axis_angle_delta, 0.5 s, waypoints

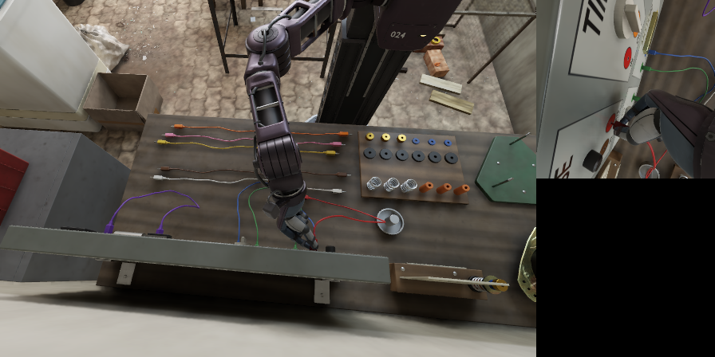R 686 -245 217, 57 73 -38, 6 -50 -87, 0, tips 15 31 104, 13 49 105, 5 38 53, -9 36 47, -19 35 43. Base. Camera 752 -312 739, -36 -6 -93, -9 100 -3

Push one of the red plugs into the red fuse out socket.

position: -0.8 0.0 -0.1; rotation: -0.07 0.97 -0.24 1.1; gripper: 0.5; thumb: 0.0 -0.4 0.0; index: 0.0 0.4 0.0; middle: 0.0 0.0 0.0; ring: 0.0 0.0 0.0; little: 0.1 0.0 0.1
base: 0.0 0.0 0.0
